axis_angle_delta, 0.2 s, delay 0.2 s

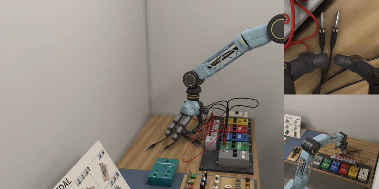R 729 -98 45, 4 4 -100, 58 81 6, 7, tips 0 -16 158, 30 125 157, 0 14 160, -30 125 157. Base. Camera 241 1500 722, 41 -87 -27, -91 -41 -5

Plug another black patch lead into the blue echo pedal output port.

position: -0.2 0.3 -0.6; rotation: -0.42 0.41 -0.81 1.2; gripper: 0.7; thumb: 0.0 0.0 0.0; index: 0.0 0.0 0.0; middle: 0.0 0.1 0.0; ring: 0.0 0.0 0.0
base: 0.0 0.0 0.0
